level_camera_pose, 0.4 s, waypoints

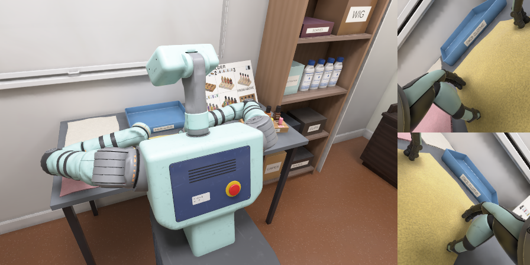R -46 692 891, 0 100 0, -39 0 92, 60, tips 13 3 105, 18 76 105, 4 75 105. L -230 691 821, 0 100 0, 38 0 -92, 59, tips 13 -3 104, 18 -75 105, 4 -75 105. Base. Camera 707, 2 56 83, 100 -4 0
R489673473500600500461500592060t500500500i500500500m500500500 L443673455500600500538500408059t500500500i500500500m500500500 B500500500

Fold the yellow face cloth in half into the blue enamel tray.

R488673473500600500461500592060t500499499i500499500 L443673455500600500538500408060
